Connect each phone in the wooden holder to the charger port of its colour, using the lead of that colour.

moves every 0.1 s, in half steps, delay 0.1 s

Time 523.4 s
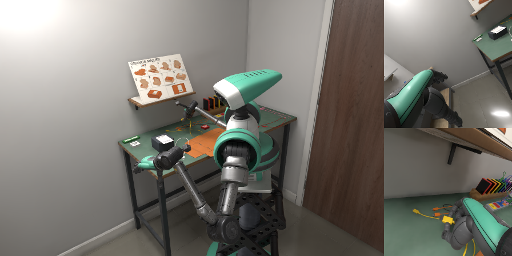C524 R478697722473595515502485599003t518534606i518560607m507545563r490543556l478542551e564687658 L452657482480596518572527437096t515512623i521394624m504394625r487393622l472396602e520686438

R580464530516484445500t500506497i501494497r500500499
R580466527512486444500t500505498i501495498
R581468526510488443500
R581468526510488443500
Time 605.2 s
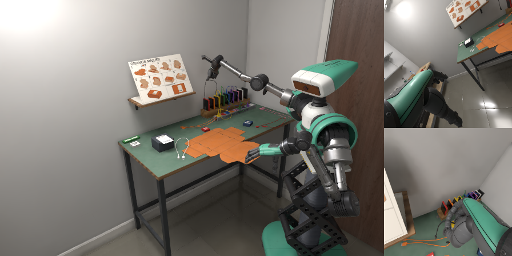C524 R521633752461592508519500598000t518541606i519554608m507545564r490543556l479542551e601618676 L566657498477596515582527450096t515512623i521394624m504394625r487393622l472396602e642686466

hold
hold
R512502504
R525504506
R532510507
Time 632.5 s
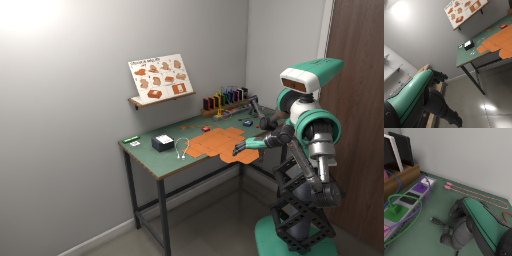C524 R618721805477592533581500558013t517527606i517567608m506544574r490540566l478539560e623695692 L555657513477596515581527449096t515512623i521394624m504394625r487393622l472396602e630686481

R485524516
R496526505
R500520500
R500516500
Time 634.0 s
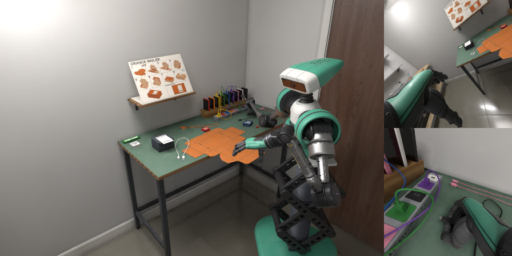C524 R616728808477591533582500558003t518534604i519560605m506544571r490540563l479539557e623693694 L555657513477596515582527449096t515512623i521394624m504394625r487393622l472396602e630686481

Rm500500497r500500497
Rt500504499i501496499m500500497r500500497l500500498
Rt500505499i501495499m500500497l500500498
Rm500500497r499501497l500500498
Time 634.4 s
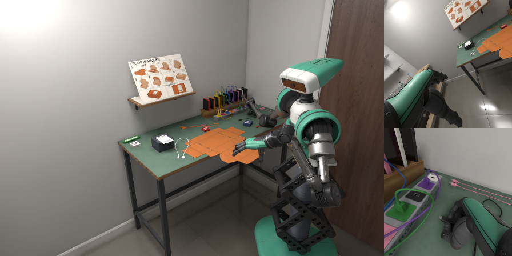C524 R616728808477591533582500558002t518535605i519560606m506544567r491540559l479539554e623693694 L555657513477596515581527449096t515512623i521394624m504394625r487393622l472396602e630686481

R500502500t500506498m500500497l500501498
R500496500i501495498m500501498
R500486500r500501499
R502470501t500505498m500501499l500501499
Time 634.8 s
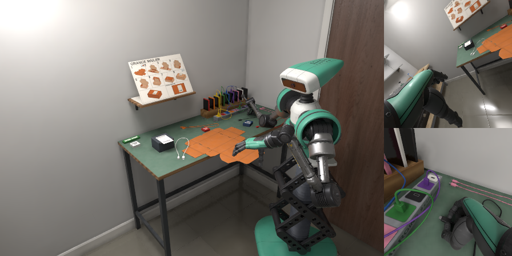C524 R616727808477592533582500558001t518535605i519559607m506544563r490541557l479540552e623693693 L555657513477596515581527449096t515512623i521394624m504394625r487393622l472396602e630686481

R504456495t500503499i500497499r500502499
R508446486502502501500t500502499i500498499m500500501r500501500l500501500
R521446466m500500502r500501501l500500501
R537452438500504503500i500497499r500500502
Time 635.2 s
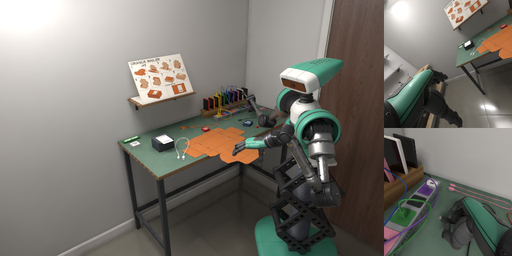C524 R617718806477591534582500557002t518535606i519560607m506545563r490542556l478541551e622694692 L555657513477596515581527449096t515512623i521394624m504394625r487393622l472396602e630686481

R548460413500504503500t500503499r500500501
R554466398t500504498i500496498
R552470394498498499500t500505498i501495497m500500499r500501499l500500499e517546425
R548472393497494498500e520540430
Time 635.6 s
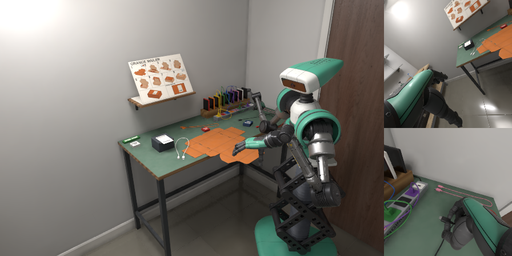C524 R627709787476590535583501556002t518535606i518559607m506545565r490542558l478541552e623704677 L555657513477596515582527449096t515512623i521394624m504394625r487393622l472396602e630686481

R537478410497492498500t501506497i501494497m500500498r499501498l500501499e516528442
R524486435497494498500e511518458
R513492462
R506498485
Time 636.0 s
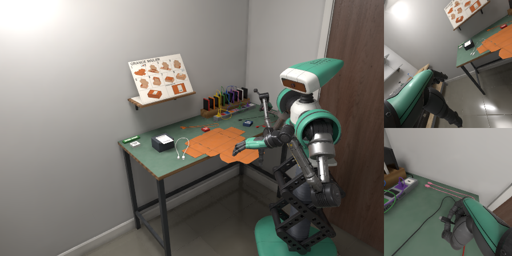C524 R633705770476591533581500559002t518535605i518559607m506545563r490543556l478542551e626708668 L555657513477596515581527449096t515512623i521394624m504394625r487393622l472396602e630686481

Rt500505498
Rt500503499i501497498
Ri500497499m500500501r500499501l501499501
Rm500500502r500499502 B499498500
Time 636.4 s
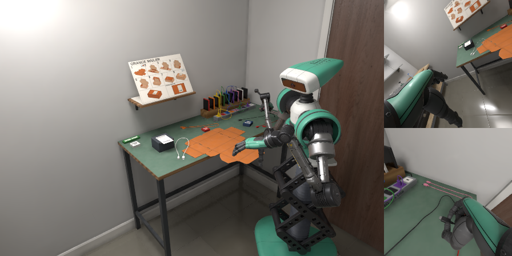C524 R634705770476591533581500559002t518535606i518559607m506545563r489543556l478542551e626708668 L555657513477596515581527449096t515512623i521394624m504394625r487393622l472396602e630686481

Rl501499502 B498493500
Rt500502499m500500502 B496485500
B494476500
B491468500
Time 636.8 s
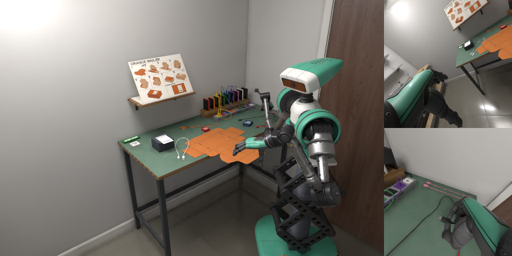C524 R635704773476591533581500559002t518535606i518559608m506545565r490542558l478541553e628708673 L556657516477596515582528449096t515512623i521394624m504394625r487393622l472396602e632686486

B490462500
B489458501
R502500501500498500500 B488454501
B486452500
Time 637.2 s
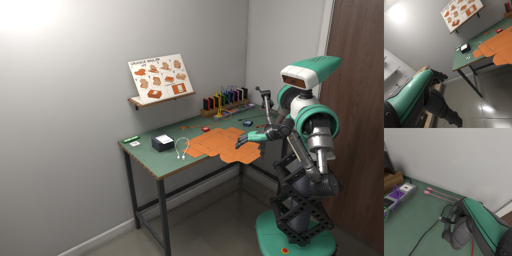C524 R640705790476591532580500559002t518535606i518559607m506545565r490542558l478541553e633708690 L562657533477596515582527449096t515512623i521394624m504394625r487393622l472396602e638686503

B486451500
B487452500
B488454501
B488457500
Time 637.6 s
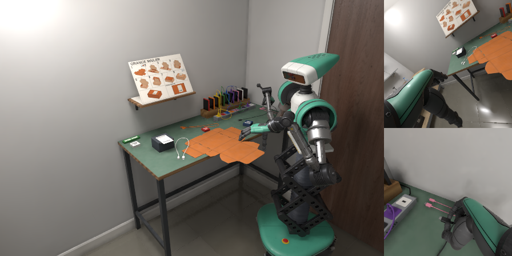C524 R648705810476591532580500560002t518535606i518559607m506545565r490542558l478541553e640708710 L569657554477596515582527449096t515512623i521394624m504394625r487393622l472396602e645686523

B489462500
B491468500
B494475501
B496483500
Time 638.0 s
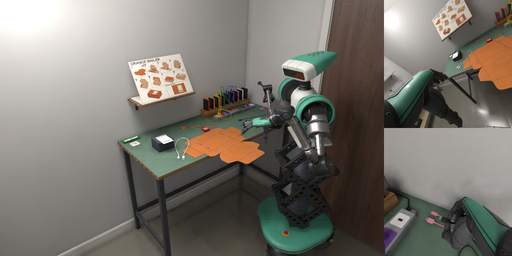C524 R652705826476591532580500560002t518535606i518559607m506545565r490542558l478541553e645708724 L574657569477596515582527449096t515512623i521394624m504394625r487393622l472396602e649686537

B498491500
hold
hold
hold
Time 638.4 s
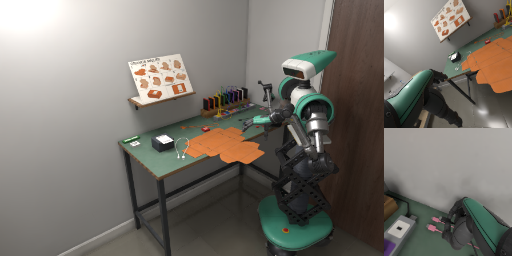C524 R653705829476591532580500560002t518535606i518559607m506545565r490542558l478541553e645708726 L575657572477596515582527449096t515512623i521394624m504394625r487393622l472396602e650686539

R500500500
hold
hold
hold
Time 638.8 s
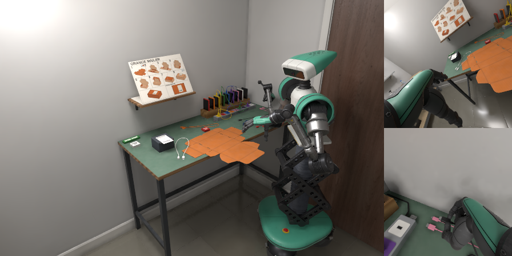C524 R653705828476591532580500560002t518535606i518559607m506545565r490542558l478541553e645708726 L575657572477596515582527449096t515512623i521394624m504394625r487393622l472396602e650686539

hold
R495526506
R489554514
R486560515
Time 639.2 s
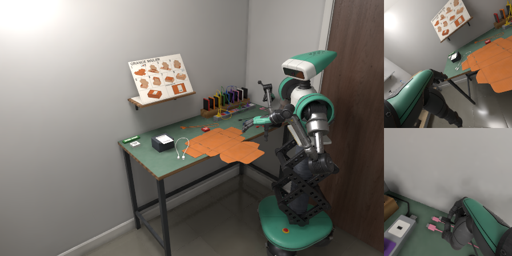C524 R652709829476591532580500560002t518535606i518559607m506545565r490542558l478541553e645709725 L575657571477596515582527449096t515512623i521394624m504394625r487393622l472396602e650686540

R489546512t501503500i501497498
R494526505t501502500
Rr500499501
Rt500503499
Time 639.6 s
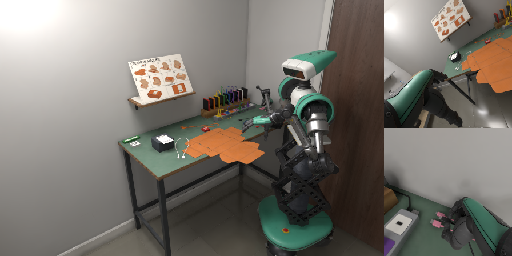C524 R650717831476591532580500560002t518535606i519559607m506545565r490542558l478541553e646709723 L575657571477596515582527449096t515512623i521394624m504394625r487393622l472396602e650686540

hold
R499502502
R495512506503502502500
R492522511506504505500
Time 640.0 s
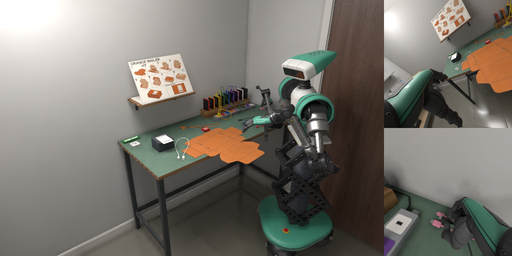C524 R650717832476591533580500560002t518535606i519559607m506545565r490542559l478541553e645709723 L575657571477596515582527449096t515512623i521394624m504394625r487393622l472396602e650686539

R490530510508504506500
R490532510508502503500
R494526505506502502500
R498516503
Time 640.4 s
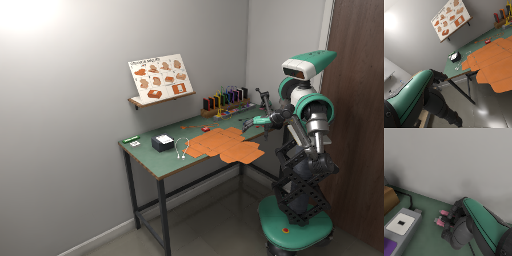C524 R648723834474589538581499558002t518535606i519559607m506545565r490542559l478541553e645710720 L575657571477596515582527449096t515512623i521394624m504394625r487393622l472396602e650686539

hold
R500502500
hold
hold
R501502498t500502499m500499501
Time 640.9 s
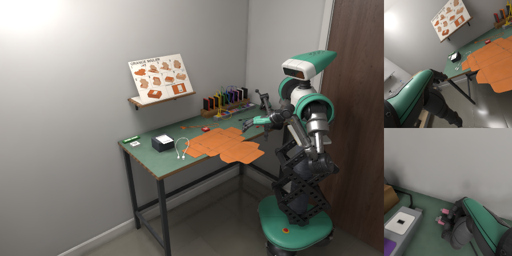C524 R648725834473588539582499558002t518535606i519559607m506545565r490542559l478541553e645710720 L575657571477596515582527449096t515512623i521394624m504394625r487393622l472396602e650686539

R503506500i500498499l501500501
R503508500505500504500m500499502r500500501
R500508500508500509500
R500510500510498510500l500500501
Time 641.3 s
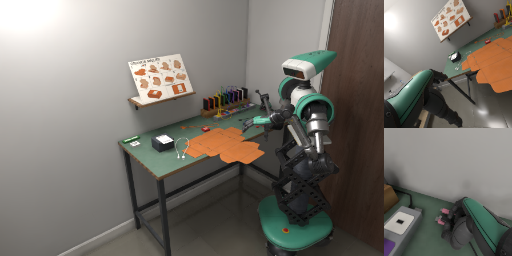C524 R648726834472587541582499558001t518535606i518559607m506544567r490542560l479541554e646710718 L575657571477596515582527449096t515512623i521394624m504394625r487393622l472396602e650686540

R502510501511498508500t500501500m500500501r500500501
R502510501510500507500i500499500m500500502l500499501
R500510500506500505500t499500501i500500501r500499502l501499502
R499510502503500502500m500500503r500499502
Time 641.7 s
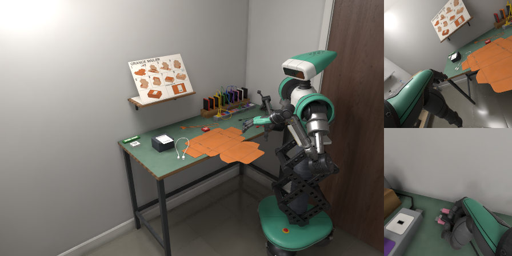C524 R648726834466582547581500558001t519535605i518559607m506543569r490542561l478540555e647711715 L575657571477596515582527449096t515512623i521394624m504394625r487393622l472396602e650686540

Rr500499502l501500502
Rm500500502r500500502
hold
hold
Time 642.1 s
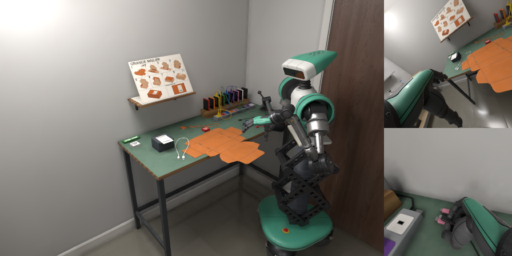C524 R648726834466581548581500558002t518535605i518560608m506543571r490541563l479540557e647711714 L575657571477596515582527449096t515512623i521394624m504394625r487393622l472396602e650686540

hold
hold
hold
hold
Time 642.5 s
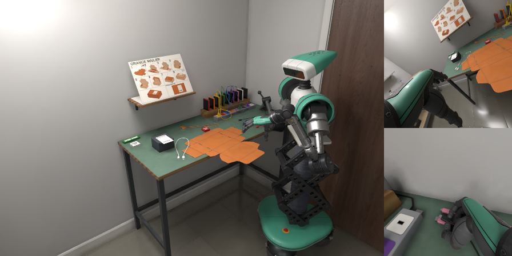C524 R648726834466581548581500558001t518535605i518560608m506543571r490541564l479540557e647711714 L575657571477596515582527449096t515512623i521394624m504394625r487393622l472396602e650686540

hold
hold
hold
hold
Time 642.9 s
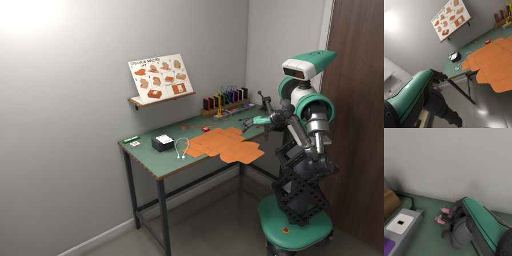C524 R648726834466581548581500558001t518535605i518560608m506543571r490541564l479540557e647711714 L575657571477596515582527449096t515512623i521394624m504394625r487393622l472396602e650686540

hold
hold
hold
hold
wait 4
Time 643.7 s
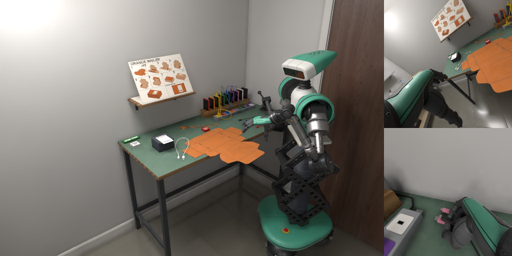C524 R648726834466581548581500558002t518535605i518560608m506543571r490541564l479540557e647711714 L575657571477596515582527449096t515512623i521394624m504394625r487393622l472396602e650686539

hold
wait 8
Rt499502500i500496498m500500501l500500501
R499504502t500506498i501493496m500500499r500500498l500500499
Rt500509497i502490495m500500497r500500497l500500498
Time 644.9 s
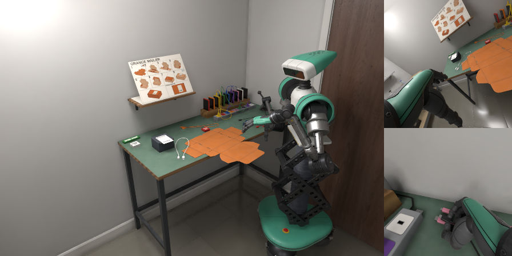C524 R648726834466581548581500558001t518535605i518560607m506543572r490541563l479540557e647711714 L575657571477596515582527449096t515512623i521394624m504394625r487393622l472396602e650686539

R499500502
R499498502m500500497r500500497l501501498
R499496502m500500497l501501498
R500492500t501505498i501494497m500500497r500501497l500501498
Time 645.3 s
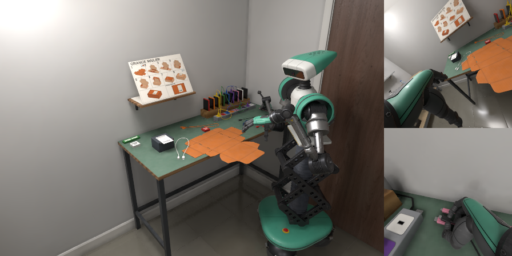C524 R648726834466581547581500558000t517536606i519559607m506543567r490541560l479541554e647711714 L575657571477596515582527449096t515512623i521394624m504394625r487393622l472396602e650686539

R502488501t501502499i500496498m500500497l500500498e506500505
R502484501r500501498l500500498
R500482500m500501498r500501498l500501498
R498478499t500504498
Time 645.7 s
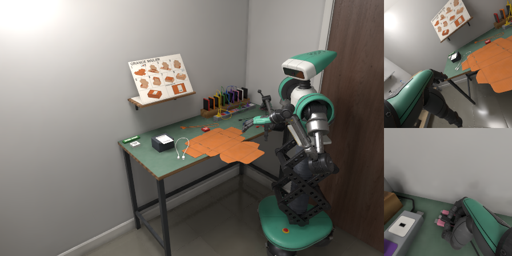C524 R648723834466581548581500558001t518535606i518559607m506544564r490542557l478541552e647711715 L575657571477596515582527449096t515512623i521394624m504394625r487393622l472396602e650686540

R500478500
R500486500
hold
hold
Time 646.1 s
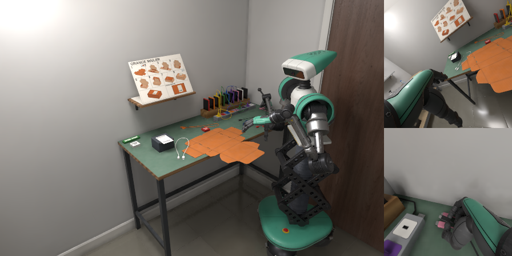C524 R648720834466581548581500558001t518535606i518559607m506544564r490542557l478542551e647711716 L575657571477596515582527449096t515512623i521394624m504394625r487393622l472396602e650686540

R500486500t501505498
R500470500i501495497
R499456504499496494500t501506498m500501499
R497450508499488484500r500501499
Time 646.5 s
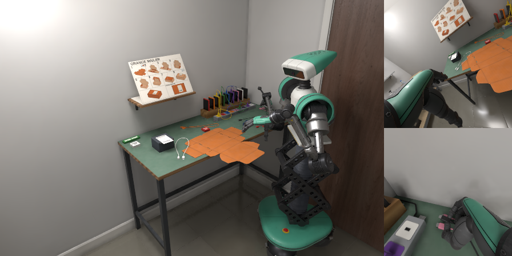C524 R648715835466582547581499559001t518535606i518559607m506545563r490542557l478542551e646710718 L575657571477596515582527449096t515512623i521394624m504394625r487393622l472396602e650686540

R494446515499478472500
R490444520500470460500
R489442524501466456500e544498551
R488442523500464453500
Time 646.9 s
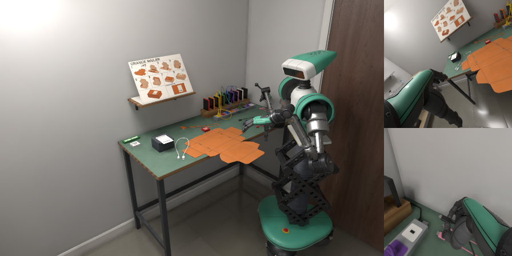C524 R646703838480589542565480574001t518535606i518559607m506545563r490543556l478542551e652710727 L575657571477596515582527449096t515512623i521394624m504394625r487393622l472396602e650686540

R486442522499462452500
R484444521499464452500
R483448520498466449500
R481450516497468448500
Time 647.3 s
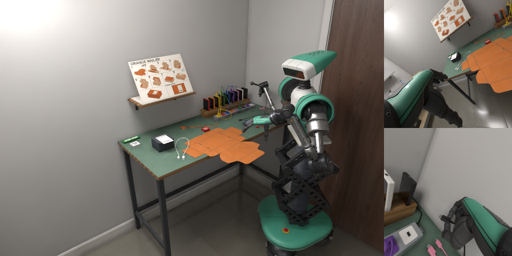C524 R644692843504592538532462587001t518535606i518559607m506545563r490543556l478542551e660707739 L575657571477596515582527449096t515512623i521394624m504394625r487393622l472396602e650686539

R480452513497470448500
R480454513497470448500
R482456511497470448500e534468548
R480456510497470448500
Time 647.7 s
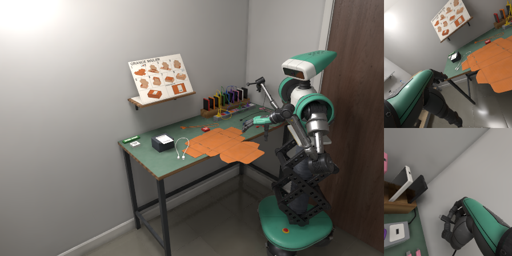C524 R641682845531586540497459591001t518535606i518559607m506545563r490543556l478542551e667701749 L575657571477596515582527449096t515512623i521394624m504394625r487393622l472396602e650686539

R478458509495472446500
R478460506494474445500
R476460505494476445500
R476464505494478445500
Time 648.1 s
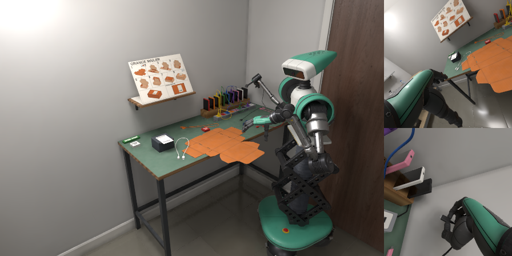C524 R637673847555571545465471589001t518535606i518559607m506545563r490543556l478542551e671693758 L575657571477596515582527449096t515512623i521394624m504394625r487393622l472396602e650686539

R479464504495478446500
R478466506495478446500
R474474521496480452500e509454534
R467484540496484462500
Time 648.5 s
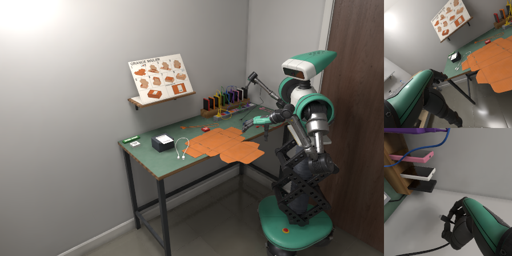C524 R633665849571547552444492583001t518535606i518559607m506545563r490543556l478542551e673684765 L575657571477596515582527449096t515512623i521394624m504394625r487393622l472396602e650686540

R457500568497490478500t500506497
R449514592499494492500t500507497i501493497
R447524598t501509496i502492496
R452530587t501510495i502491495
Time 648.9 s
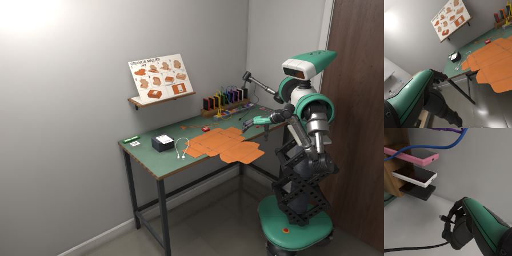C524 R623667866574540555440500580001t518536606i518559607m506545563r490543556l478542551e665672773 L575657571477596515582527449096t515512623i521394624m504394625r487393622l472396602e650686540

R466538565t501511495i502490495
R476542542500498503500t502511494i502489494
R483538522
R488524513
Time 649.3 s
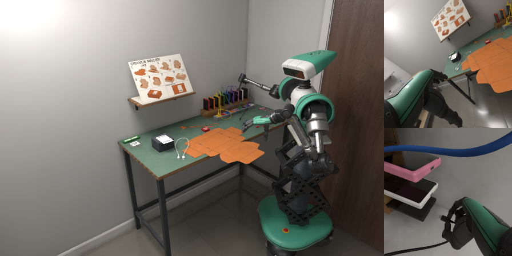C524 R618675877574540555440500580001t518536606i521558607m506545563r490543556l478542551e658666775 L575657571477596515582527449096t515512623i521394624m504394625r487393622l472396602e650686540

R494514505t501509496i500490495
Rt501505498i499494497
Rt501504498i499495497
hold
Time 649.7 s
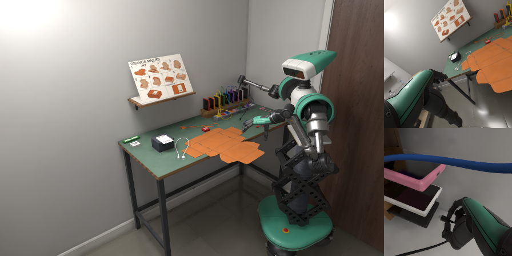C524 R617677877573540555440500580001t518536606i519559607m506545563r490543556l478542551e658667775 L575657571477596515582527449096t515512623i521394624m504394625r487393622l472396602e650686540

Ri500495497
hold
R500500500
R497506498502494497500
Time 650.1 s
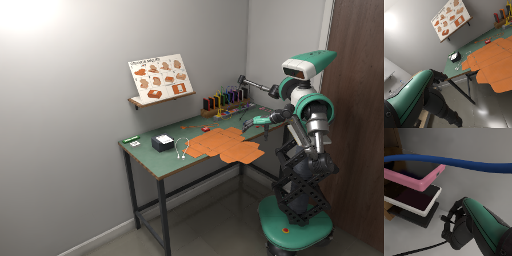C524 R617677877573540555440500580001t518535606i519559607m506545563r490543556l478542551e658667775 L575657571477596515582527449096t515512623i521394624m504394625r487393622l472396602e650686540

R495512496505488496500i500496498
R497514498504490498500t500504498
R498512499501496498500
R497508500
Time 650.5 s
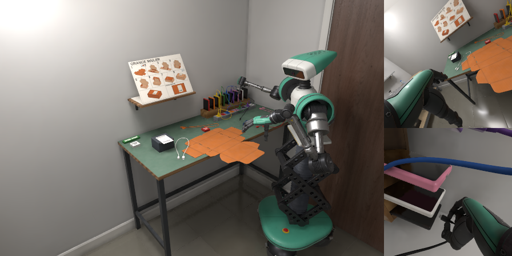C524 R616679877570538560435499576002t518535606i518559607m506545563r490543556l478542551e660669774 L575657571477596515582527449096t515512623i521394624m504394625r487393622l472396602e650686540

R500508500t500504499
R500506500
R500504500
R502502501
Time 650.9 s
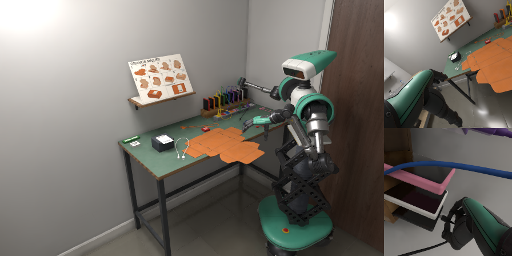C524 R616681877570537560435499576002t518535606i518559607m506545563r490543556l478542551e660669774 L575657571477596515582527449096t515512623i521394624m504394625r487393622l472396602e650686540

hold
R500502500m500500501
R498502499t501505498
Rt501506497i501495497
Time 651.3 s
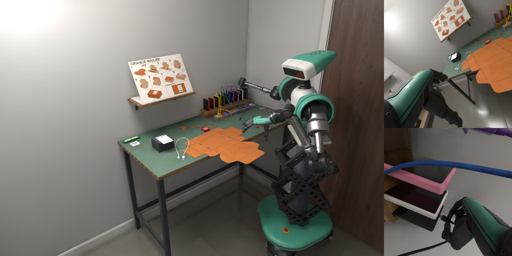C524 R616681877570537560435499576002t518535606i518559607m506545563r490543556l478542551e660669774 L575657571477596515582527449096t515512623i521394624m504394625r487393622l472396602e650686540

R502502501t501507497i501494497m500500499
Rt501508496i501493496
Rt501509496i501492496
R500502500
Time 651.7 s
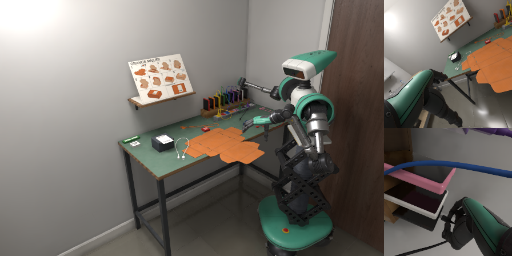C524 R616681877570538560435499576001t518536606i518559607m506545563r490543556l478542551e660669774 L575657571477596515582527449096t515512623i521394624m504394625r487393622l472396602e650686540

hold
Ri502492496
hold
hold
R500498500498500499500
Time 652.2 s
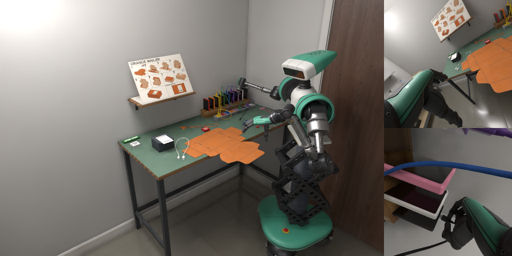C524 R616681877570537560435499576001t518536606i519559607m506545562r490543556l478542551e660669774 L575657571477596515582527449096t515512623i521394624m504394625r487393622l472396602e650686540

R500496500496500495500
R500496500495500494500
R500496500496500495500t500506498i500494498
Rt500503499i499497499
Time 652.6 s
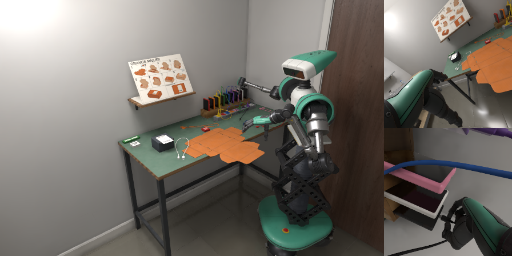C524 R616680877571537559435503576001t518536606i519559607m506545562r490543556l478542551e660668774 L575657572477596515582527449096t515512623i521394624m504394625r487393622l472396602e650686540

hold
Rm500500501
Ri501496498
hold
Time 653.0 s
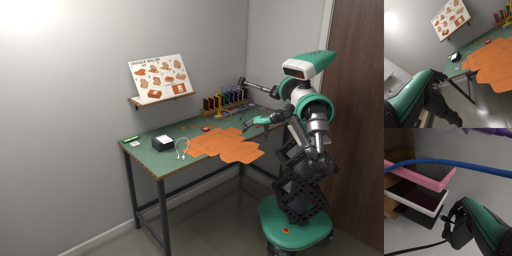C524 R616680877572536559435504576002t518536606i518559608m506545563r490543556l478542551e660668775 L575657571477596515582527449096t515512623i521394624m504394625r487393622l472396602e650686540

hold
R500502500
hold
R500504500
